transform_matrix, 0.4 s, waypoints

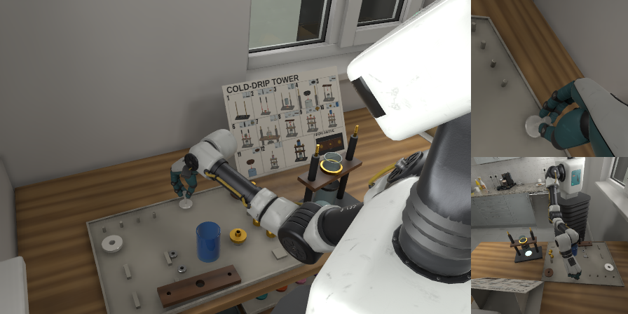R 602 -354 56, 0 0 -100, 100 0 0, 6, tips 16 36 124, 24 57 125, 7 57 125, -10 40 61, -21 39 55. Base. Camera 13 287 825, 44 -67 -60, -82 -57 4
matrix: -0.001 1.000 0.000 0.602 1.000 0.001 0.002 -0.354 0.002 0.000 -1.000 0.056; gripper: 0.006; thumb: 0.016 0.036 0.124; index: 0.024 0.057 0.125; middle: 0.007 0.057 0.125; ring: -0.010 0.040 0.061; little: -0.021 0.039 0.055
base: 0.000 0.000 0.000

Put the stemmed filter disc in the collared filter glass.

matrix: -0.001 1.000 0.000 0.601 1.000 0.001 0.002 -0.354 0.002 0.000 -1.000 0.066; gripper: 0.000; thumb: 0.016 0.046 0.121; index: 0.023 0.053 0.124; middle: 0.006 0.053 0.123; ring: -0.010 0.041 0.058; little: -0.021 0.040 0.053
